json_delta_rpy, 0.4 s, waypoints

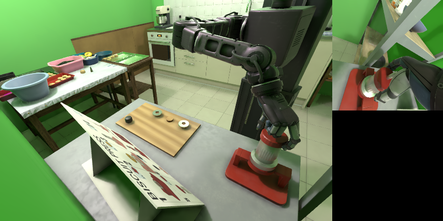R 400 202 1018, 0 -1 -100, 29 96 -1, 67, tips 13 -1 105, 20 79 106, 6 79 105, -8 34 55, -18 33 50. Base. Camera 789 268 1327, -47 -66 -58, -78 62 -7

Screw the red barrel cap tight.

{"arm": {"position": {"x": 1.2, "y": 1.0, "z": 0.8}, "rotation": {"roll": 0.3, "pitch": 0.2, "yaw": 46.5}, "thumb": {"thumb_x": -0.1, "thumb_y": 0.1, "thumb_z": 0.0}, "index": {"index_x": 0.0, "index_y": -0.2, "index_z": 0.0}, "middle": {"middle_x": 0.0, "middle_y": 0.1, "middle_z": 0.0}, "ring": {"ring_x": 0.0, "ring_y": 0.1, "ring_z": 0.9}, "little": {"little_x": 0.1, "little_y": 0.0, "little_z": 0.2}}, "base": {"forward": 0.3, "left": 0.4, "turn_left": 0.0}}
